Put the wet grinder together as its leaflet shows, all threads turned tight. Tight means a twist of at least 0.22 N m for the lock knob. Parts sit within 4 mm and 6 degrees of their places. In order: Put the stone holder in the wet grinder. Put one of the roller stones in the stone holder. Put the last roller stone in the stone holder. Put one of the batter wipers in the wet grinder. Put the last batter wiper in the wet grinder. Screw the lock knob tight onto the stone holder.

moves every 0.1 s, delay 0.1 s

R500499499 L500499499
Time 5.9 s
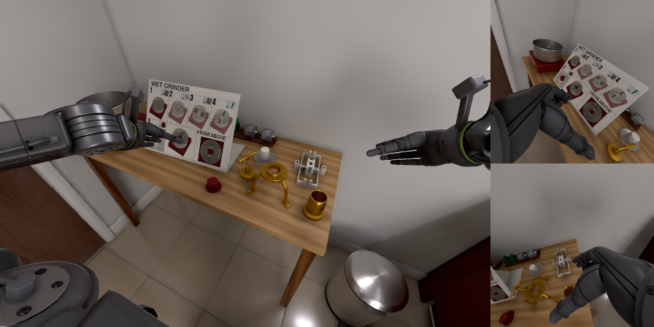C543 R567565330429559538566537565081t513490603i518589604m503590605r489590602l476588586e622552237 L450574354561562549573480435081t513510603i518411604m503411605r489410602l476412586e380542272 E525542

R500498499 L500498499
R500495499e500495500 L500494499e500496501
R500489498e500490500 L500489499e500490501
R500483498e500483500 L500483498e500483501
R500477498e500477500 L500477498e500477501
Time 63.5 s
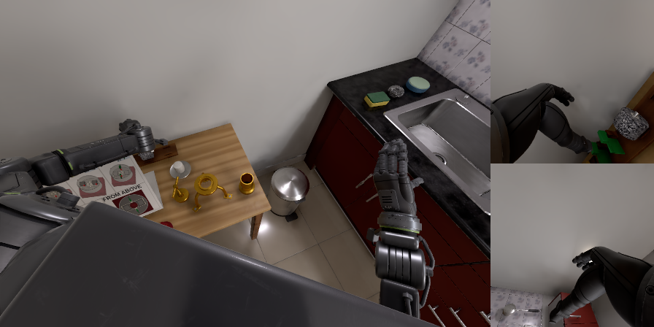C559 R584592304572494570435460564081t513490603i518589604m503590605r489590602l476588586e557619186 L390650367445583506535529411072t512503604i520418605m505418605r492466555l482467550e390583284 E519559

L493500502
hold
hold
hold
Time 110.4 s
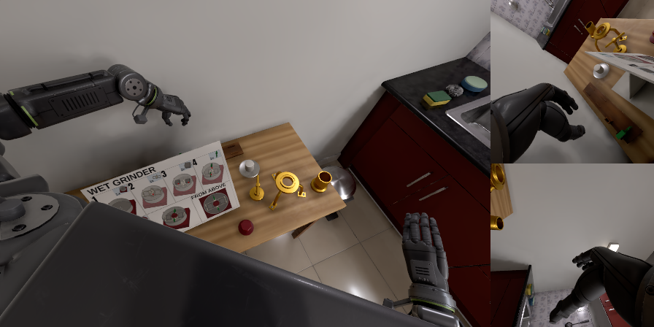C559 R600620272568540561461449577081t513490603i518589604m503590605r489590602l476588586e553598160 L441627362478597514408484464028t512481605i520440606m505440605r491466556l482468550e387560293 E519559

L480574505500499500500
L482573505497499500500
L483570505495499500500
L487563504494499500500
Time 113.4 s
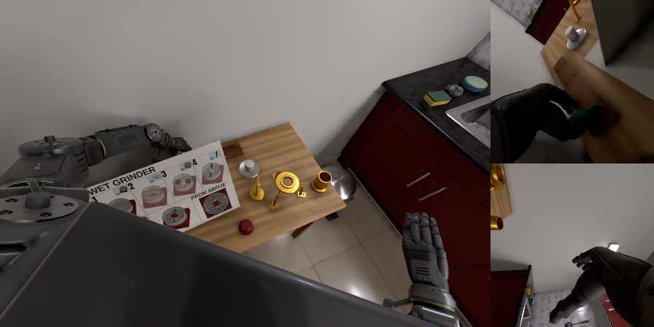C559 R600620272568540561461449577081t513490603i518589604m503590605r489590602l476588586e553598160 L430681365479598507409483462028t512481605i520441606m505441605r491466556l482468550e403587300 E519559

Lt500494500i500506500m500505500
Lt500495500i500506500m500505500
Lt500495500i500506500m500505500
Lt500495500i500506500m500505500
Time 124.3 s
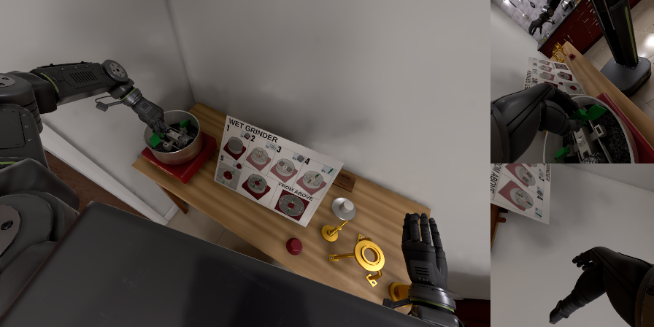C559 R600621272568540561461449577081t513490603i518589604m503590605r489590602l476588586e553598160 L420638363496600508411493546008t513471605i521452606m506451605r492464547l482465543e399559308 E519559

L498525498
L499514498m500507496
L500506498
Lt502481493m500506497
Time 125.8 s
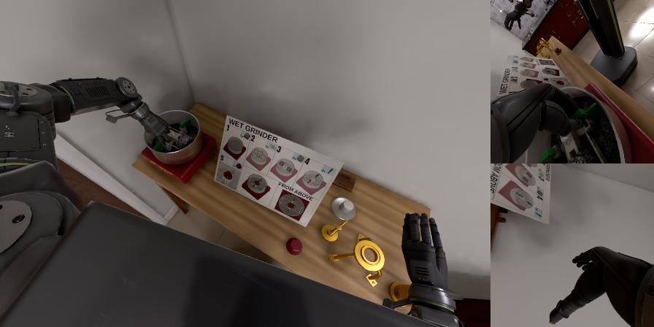C559 R600621272568540561461449577081t513490603i518589604m503590605r489590602l476588586e553598160 L419649363491598515415485551008t514472605i521452606m505451605r492464547l482465543e401563309 E519559

L500500500499500497500
L500500501499499495500
L500501502498499493500
L500501502499499494500
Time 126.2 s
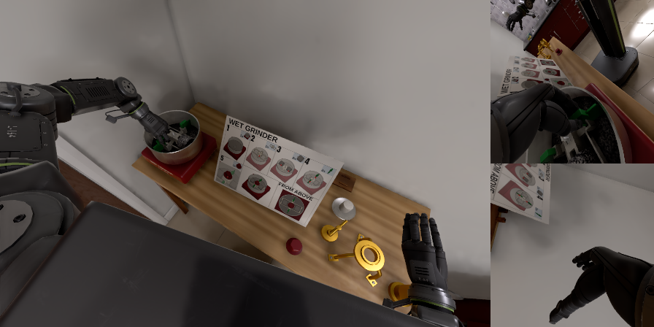C559 R600621272568540561461449577081t513490603i518589604m503590605r489590602l476588586e553598160 L419649363494599514415487551008t513471605i521452606m505451605r492464547l482465543e402564309 E519559

L500500501499499496500
L500500500
L501499499500500499500i496512495
L501499499
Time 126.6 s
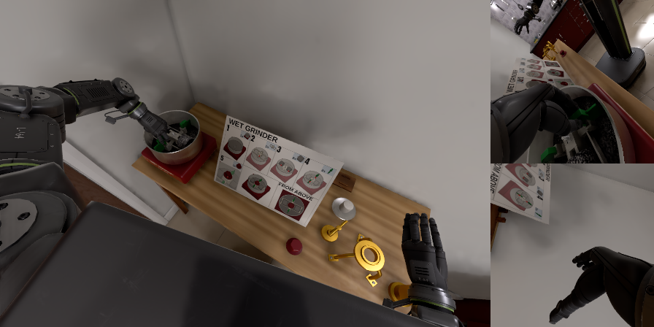C559 R600621272568540561461449577081t513490603i518589604m503590605r489590602l476588586e553598160 L419650364499599513414492550008t513471605i521452606m505451605r492464547l482465543e403566310 E519559

hold
hold
L500500499500498499500
L500501499499496499500
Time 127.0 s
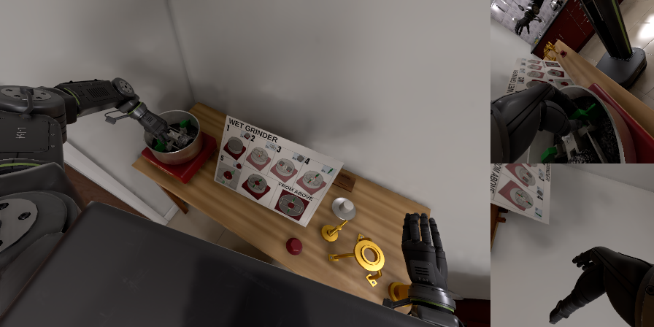C559 R600621272568540561461449577081t513490603i518589604m503590605r489590602l476588586e553598160 L419650364499599513414493550008t513471605i519452606m505451605r492464547l482465543e403566310 E519559

L499505498499495499500e502502502
L500510498
L500514499
L500516499
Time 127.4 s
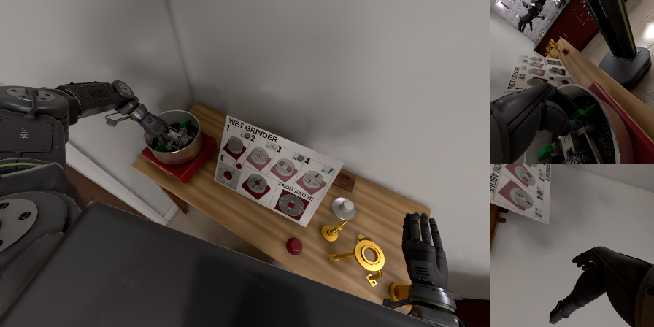C559 R600620272568540561461449577081t513490603i518589604m503590605r489590602l476588586e553598160 L419652364500599512411494546008t513471605i519452606m505451605r492464547l482465543e404567311 E519559

L501512499
L501507499501500500500
L501502499
hold
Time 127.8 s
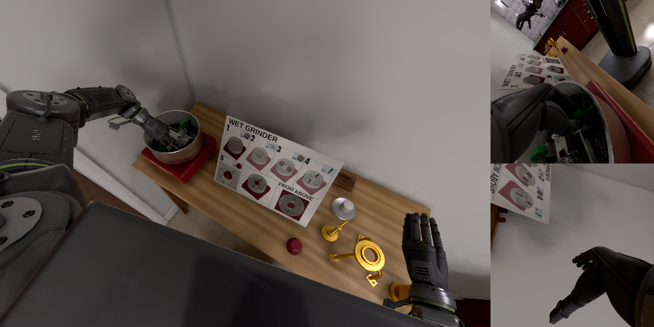C559 R600620272568540561461449577081t513490603i518589604m503590605r489590602l476588586e553598160 L419656364500599512411494546008t513471605i519452606m505451605r492464547l482465543e406570311 E519559

hold
L501499499500499500500
L502499498500497500500t501481493i499512495
L502499498500496500500
L502499498500496500500
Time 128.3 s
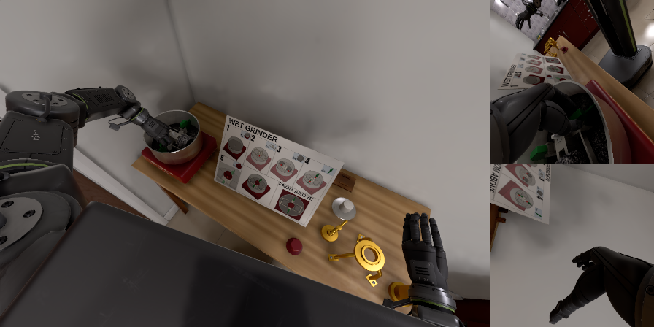C559 R600620272568540561461449577081t513490603i518589604m503590605r489590602l476588586e553598160 L419656364500599512411494545008t512471605i519452606m505451605r492464547l482465543e406570311 E519559

L502499498
hold
hold
hold
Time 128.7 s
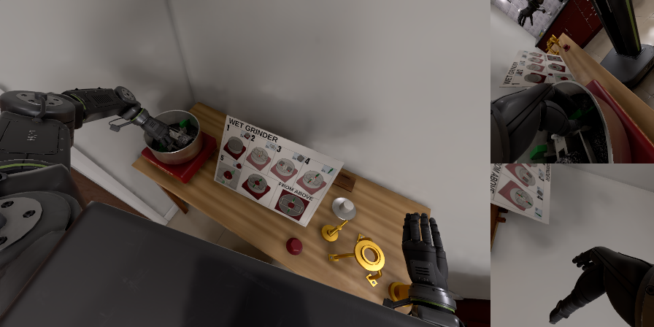C559 R600620272568540561461449577081t513490603i518589604m503590605r489590602l476588586e553598160 L420656364499599512409494542008t512471605i520452606m505451605r492464547l482465543e405569311 E519559

Lt501490497i499505498m500504498
Lt500499500i500500501m500501500
Lt500501500i500499500m500499500
Lt500501500i500499500m500498500
Lt500502499i500498499m500497499
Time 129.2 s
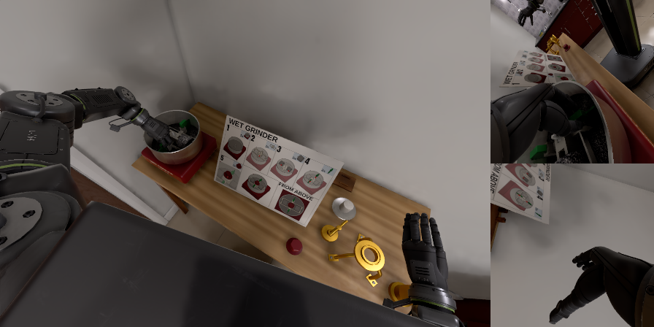C559 R600620272568540561461449577081t513490603i518589604m503590605r489590602l476588586e553598160 L420656364499599512409494542010t512473605i521451606m505450606r492464547l482465543e405569311 E519559

Lt500502500i500497500m500497500
Lt500508499i500491499m500492500r500501503l500502502
Lt501512500i499486500m500488501l500501502
Lt501515500i499483500m500484500r500502506l501502505
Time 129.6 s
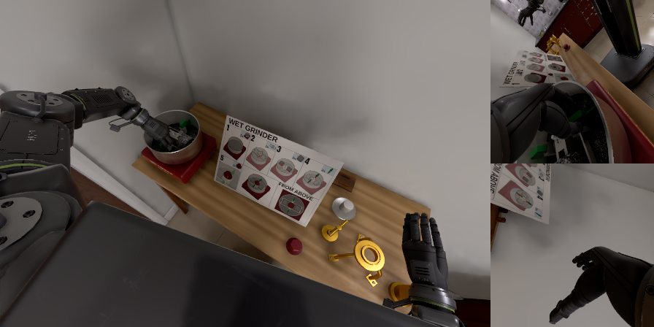C559 R600620272568540561461449577081t513490603i518589604m503590605r489590602l476588586e553598160 L420656364499599512409494542018t512476605i521447606m505446605r492464547l482465543e405569311 E519559

Lt501513500i499486500m500487500r500500504l501501503
Lr500500503l500500502
Lr500500502l500500501
Lt500501500l500501502
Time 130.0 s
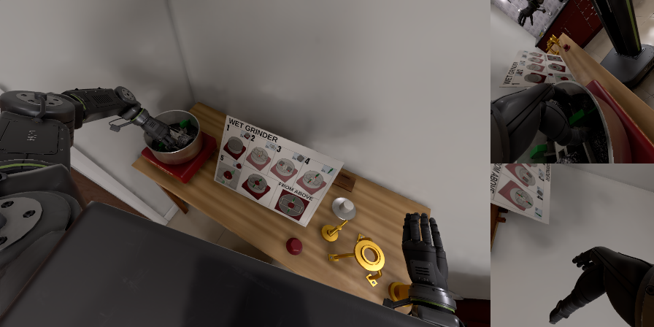C559 R600620272568540561461449577081t513490603i518589604m503590605r489590602l476588586e553598160 L420656364499599512409494542050t513492605i520430606m505429605r492465553l482467547e405569311 E519559

Lr500501502l501501503
L500495499l500500501
L500488499l500500501
L505479496500498500500
L513472490500496500500
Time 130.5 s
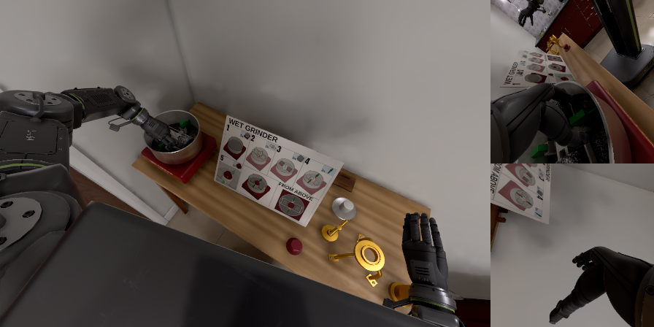C559 R600620272568540561461449577081t513490603i518589604m503590605r489590602l476588586e553598160 L420655364499599512409494542052t513493605i520429605m505429605r492466555l482467549e404569310 E519559

L526471481499494500500
L541476470499491500500
L555485461498489499500
L564493454498488499500
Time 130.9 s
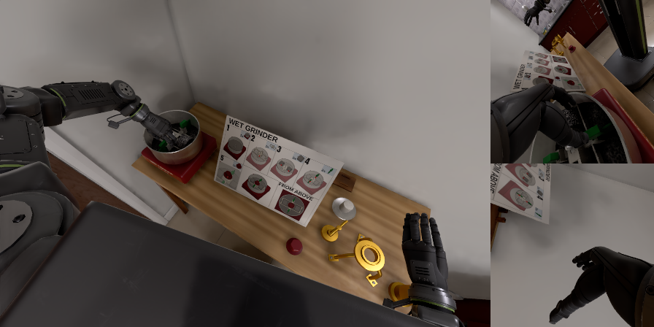C559 R600620272568540561461449577081t513490603i518589604m503590605r489590602l476588586e553598160 L426647360498599511407494537052t513493605i520429605m505429605r492466555l482468550e397561305 E519559

L568501452498488498500e490492490
L569506451498488498500
L569509451498487498500
L568512450498487498500
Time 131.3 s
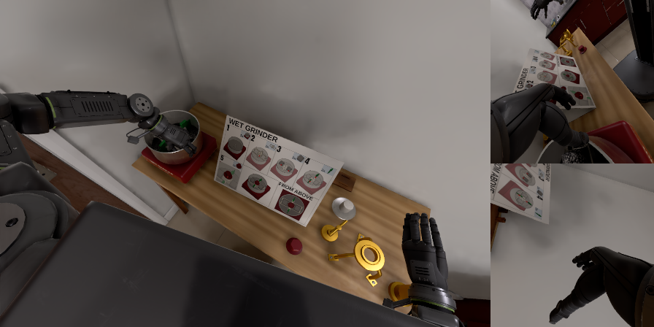C559 R600620272568540561461449577081t513490603i518589604m503590605r489590602l476588586e553598160 L446646346497599510403494525052t513493605i520429605m505429605r492466555l482468550e392558301 E519559

L568514451498487498500
L568515451498488498500e521512520
L568516451498488498500e526519522
L568517450498488498500e527534517
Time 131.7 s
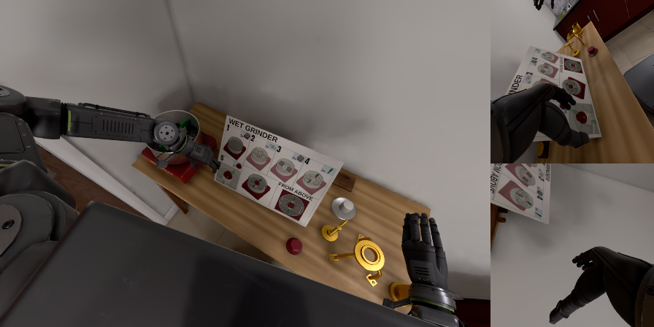C559 R600621272568540561461449577081t513490603i518589604m503590605r489590602l476588586e553598160 L467651332496600507401495510052t513493605i520429605m505429605r492466555l482468550e396559305 E519559

L568518450498488497500
L568519451498487497500
L567520453499487497500
L567521454499486498500
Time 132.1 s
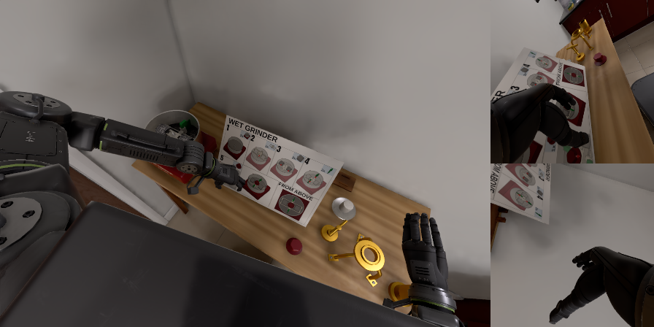C559 R600620272568540561461449577081t513490603i518589604m503590605r489590602l476588586e553598160 L488657316496600504400496498052t513493605i520429605m505429605r492466555l482468550e405572310 E519559

L566522454499486498500
L566523454499486498500
L565524454499486498500e555561479
L565524454499487498500e559557474
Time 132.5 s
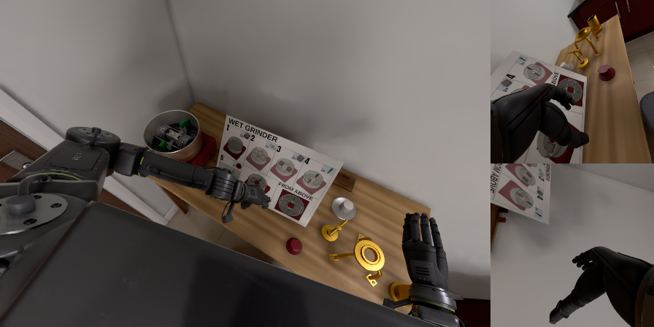C559 R600620272568540561461449577081t513490603i518589604m503590605r489590602l476588586e553598160 L509663302497600502401498484052t513493605i520429605m505429605r492466555l482468550e418592308 E519559

L564525454499487498500e561552469
L563526454499487499500e562547464
L558525458500488499500
L550523463500490499500
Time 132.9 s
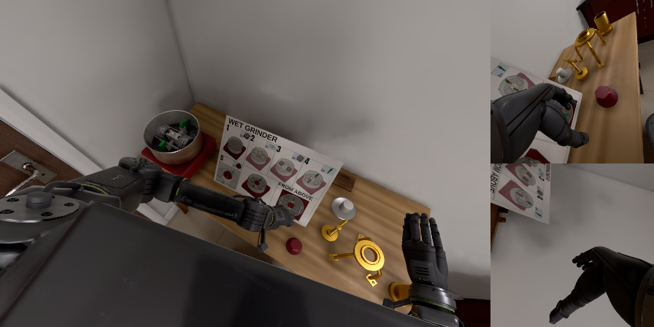C559 R599621272568540561461449577081t513490603i518589604m503590605r489590602l476588586e553598160 L530671288499600500405499470052t513493605i520429605m505429605r492466555l482468550e437610299 E519559

L538521471500492499500
L524519481
L512515489500497500500
hold
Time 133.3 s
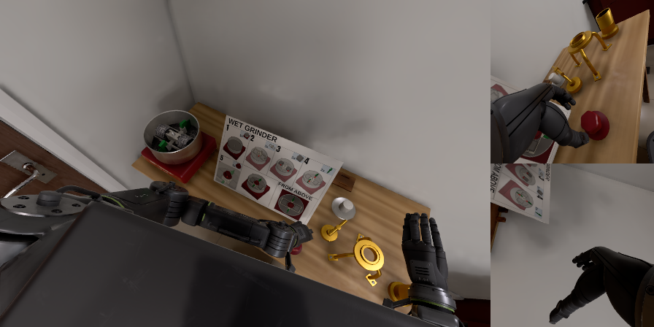C559 R599621272568540561461449577081t513490603i518589604m503590605r489590602l476588586e552598160 L544678278500600500408500461052t513493605i520429605m505429605r492466555l482468550e451618289 E519559

hold
hold
hold
hold
hold
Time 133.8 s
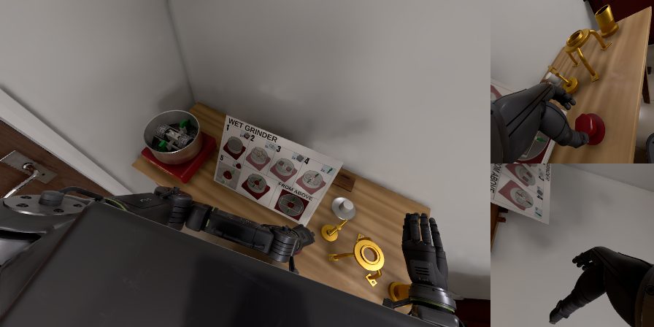C559 R599621272568540561461449577081t513490603i518589604m503590605r489590602l476588586e553598160 L545680277500600500408500460052t513493605i520429605m505429605r492466555l482468550e452619287 E519559

L499500500
L498501501
hold
hold
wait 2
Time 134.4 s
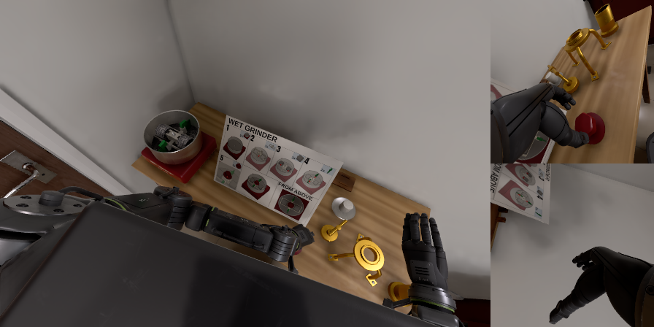C559 R599621272568540561461449577081t513490603i518589604m503590605r489590602l476588586e553598160 L545681277500600500408500460052t513493605i520429605m505429605r492466555l482468550e452619287 E519559

L498509501
L496519503500499500500
L496524503
L496521502e503502496
L498514501
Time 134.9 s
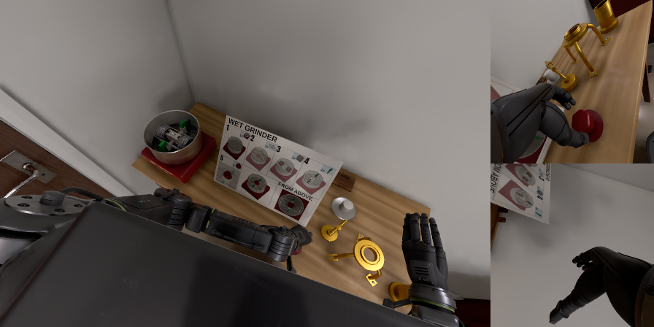C559 R599621272568540561461449577081t513490603i518589604m503590605r489590602l476588586e553598160 L544685278500600500409500459052t513493605i520429605m505429605r492466555l482468550e452620286 E519559

hold
hold
hold
hold
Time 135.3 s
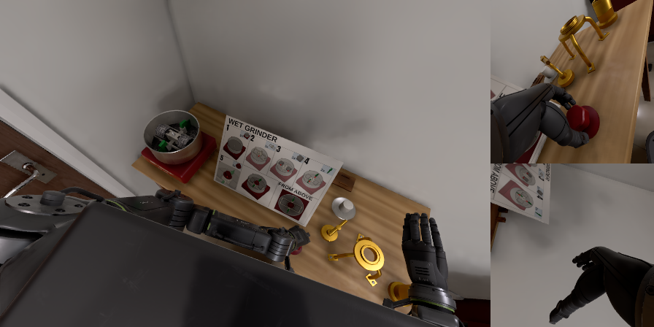C559 R599621272568540561461449577081t513490603i518589604m503590605r489590602l476588586e553598160 L544689278500600500409500459052t513493605i520429605m505429605r492466555l482468550e453620285 E519559

Lt500495500i500505500m500505500
hold
Li500505500m500505500
Lt500496500i500505500m500505500
Lt500496500i500505500m500505500
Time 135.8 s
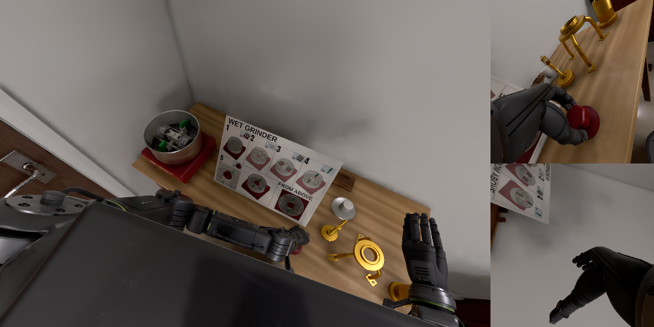C559 R599621272568540561461449577081t513490603i518589604m503590605r489590602l476588586e553598160 L544689278500600500409500459042t513488605i520434605m505434605r492466555l482468550e453620285 E519559

Lt500496500i500505500m500505500
Lt500496500i500505500m501505500
Lt500501500i500501500m501505500
Lt500496499i500502499m500502499
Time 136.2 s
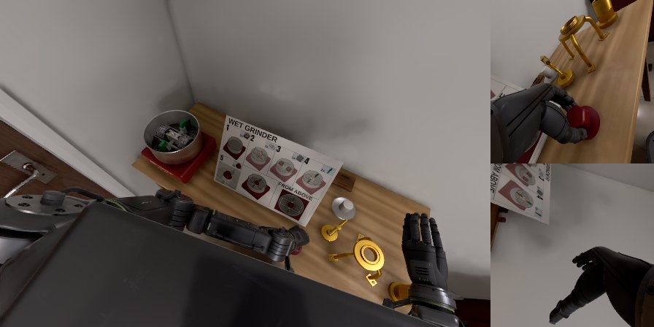C559 R599621272568540561461449577081t513490603i518589604m503590605r489590602l476588586e553598160 L544689278500600500409500459036t513486605i520438606m505439606r492466555l482468550e453620285 E519559

Lt501485498i500506499m499505498r500500499l500499499
Lt502476494i499510497m499508496r500500497l501500498
Lt502475493i499512497m500511496
L498496500500499499500t502475493i498514497m500512496l501500498
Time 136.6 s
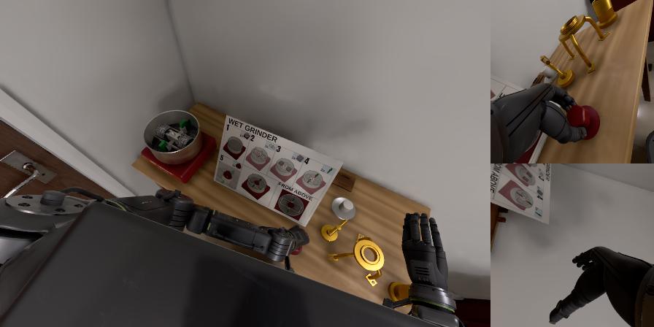C559 R599621272568540561461449577081t513490603i518589604m503590605r489590602l476588586e553598160 L544689278500600500409500459033t513484604i520438605m505440605r492466553l482467549e453620285 E519559

L496489502500498497500r500500498l501500498
L490480507501495494500r500500498
L479472515503491489500r500500498l500500498
L467466524505487484500
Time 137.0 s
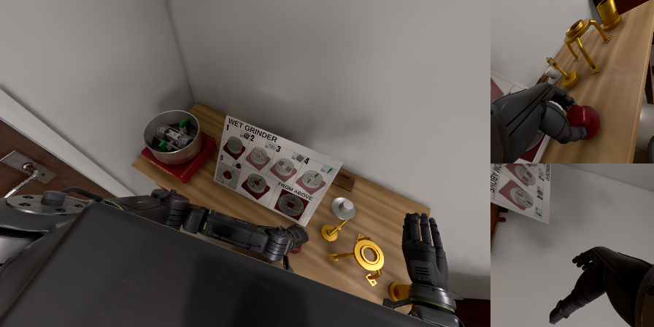C559 R599621272568540561461449577081t513490603i518589604m503590605r489590602l476588586e553598160 L542685279504600501410503456032t513484604i520439605m505440605r492466551l483467546e450620285 E519559

L455463533507483480500r499500498l500500498e432493490
L446462541509480479500e427489485
L441463545511478479500e428485480
L439464547513478480500t501476493r500499499l500499499e434482477
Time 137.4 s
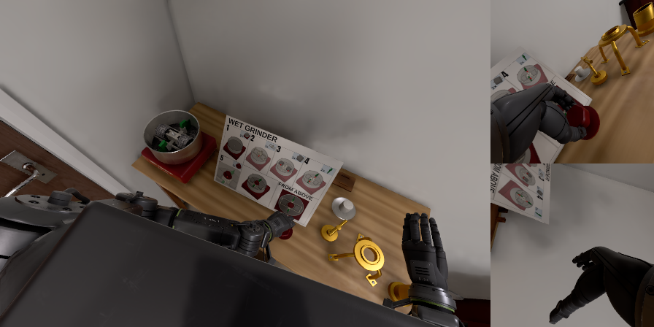C559 R599621272568540561461449577081t513490603i518589604m503590605r489590602l476588586e553598160 L530674290523597510422524442032t513484604i520439605m505440605r492466549l482467544e432618283 E519559

L438466547514477483500e441480478
L438468548514477486500e449478481
L438469548513477489500e457477486
L439470550512477492500r500499499l500499499e463476491
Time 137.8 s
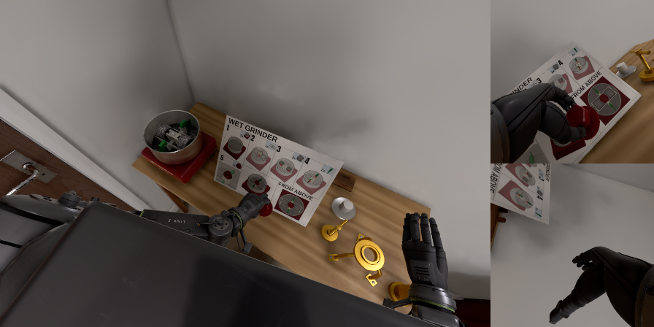C559 R600620272568540561461449577081t513490603i518589604m503590605r489590602l476588586e553598160 L511663306534589531445546430032t513484604i520439605m505440605r492466548l482466544e412612277 E519559

L439471550511476496500e468476496
L440472551509476499500e473475501
L440473551506476501500e476474505
L439473552502476503500e477472509
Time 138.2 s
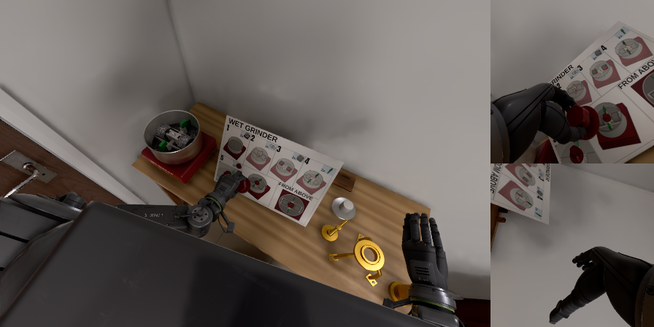C559 R600621272568540561461449577081t513490603i518589604m503590605r489590602l476588586e553598160 L491653322528583548466556424032t513484604i520439605m505440605r492465547l482465543e401604275 E519559

L439475553498476504500e478470512
L438475554494476504500e480468515
L438476555491477503500e482465517
L438477556488477503500e483462519
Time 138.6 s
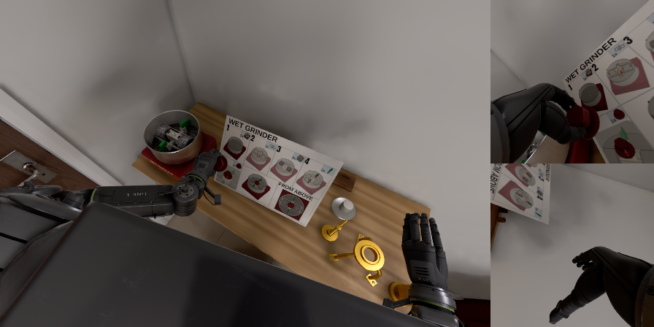C559 R600620272568540561461449577081t513490603i518589604m503590605r489590602l476588586e553598160 L471646339513585551484553417032t513484604i520439605m505440605r492465547l482465543e394595278 E519559

L437478556484477502500
L437480556481477501500
L437482556479477499500
L437486556477478498500
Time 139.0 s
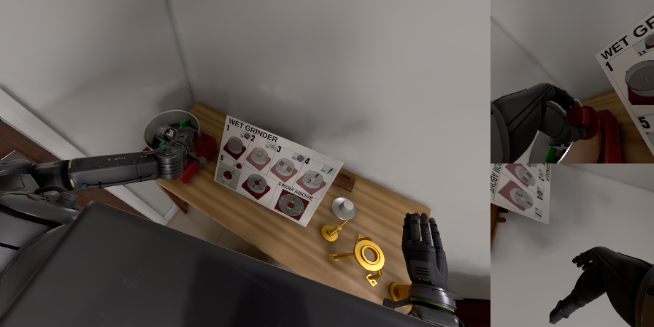C559 R600621272568540561461449577081t513490603i518589604m503590605r489590602l476588586e553598160 L451640356500593537505537407032t513484604i520439605m505440605r492465547l482465543e389583284 E519559

L437491556476478497500
L444500551477480496500
L455511541480482496500
L469519528485486497500
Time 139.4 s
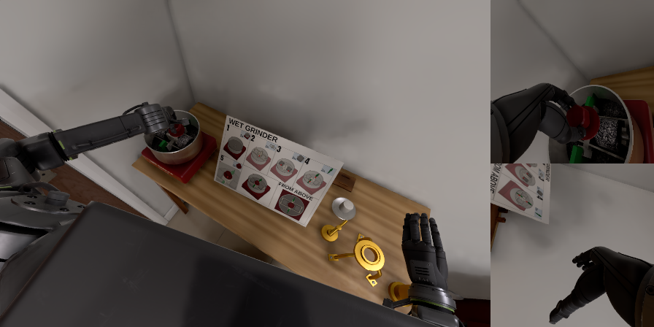C559 R600620272568540561461449577081t513490603i518589604m503590605r489590602l476588586e553598160 L431638372498599512528512405032t513484604i520439605m505440605r492465547l482465543e389577289 E519559

L483521515490491498500
L493518506
L498511501498498500500
hold
